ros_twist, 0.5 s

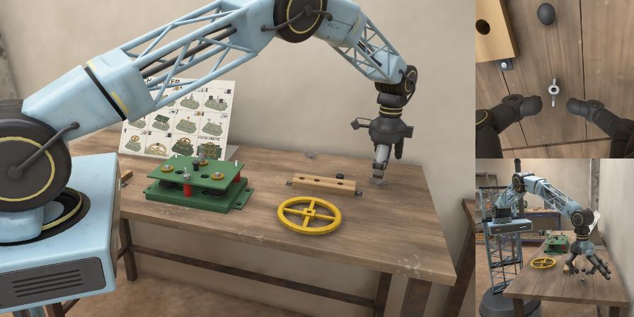R 908 255 46, 1 0 -100, 72 69 0, 32, tips 0 -29 158, 30 125 157, 0 26 160, -30 125 157. Base. Camera 244 -537 510, 24 88 -40, 96 -27 -1

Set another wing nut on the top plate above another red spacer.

twist: {linear: {x: -0.004, y: 0.004, z: -0.055}, angular: {x: 0.00, y: 0.00, z: 0.00}}
gripper: {position: 0.032}
thumb: {thumb_x: 0.000, thumb_y: 0.000, thumb_z: 0.000}
index: {index_x: 0.000, index_y: 0.000, index_z: 0.000}
middle: {middle_x: 0.000, middle_y: 0.000, middle_z: 0.000}
ring: {ring_x: 0.000, ring_y: 0.000, ring_z: 0.000}
cmd_vel: {linear: {x: 0.000, y: 0.000}, angular: {z: 0.000}}
